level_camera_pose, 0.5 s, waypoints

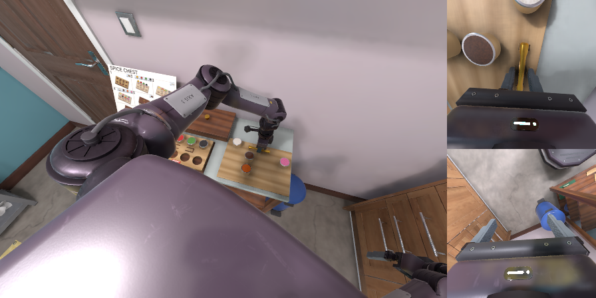R 546 623 -84, 0 100 0, -77 0 64, 110. L 195 696 430, 0 100 0, 28 0 96, 28. Base. Head 40 58. Camera 726, 0 85 52, 100 0 0
R637656229500600500423500564110 L549674358500600500528500596028 B500500500 E500500

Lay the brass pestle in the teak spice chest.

L549675358500600500528500596007
